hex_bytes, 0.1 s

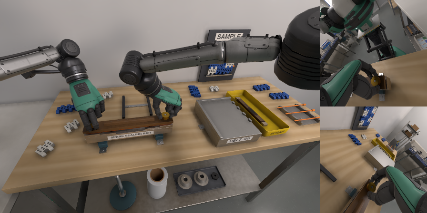R 29 345 379, -1 100 0, 93 1 37, 21, tips 14 28 124, 24 65 125, 6 63 125, -10 43 56, -22 42 51. L -215 348 332, 0 100 2, -59 -2 81, 21, tips 14 -26 124, 24 -64 126, 6 -61 125, -10 -43 56, -22 -42 51. Base. Head -12 31. Camera 1294, 2 63 77, 100 -3 0

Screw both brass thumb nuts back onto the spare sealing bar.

800800800800800800C4C7F97DA8027FF814801800814802800800800800800800800800800800800800C4F7F581D8068037E58068007EF807800800800800800800800800800800800
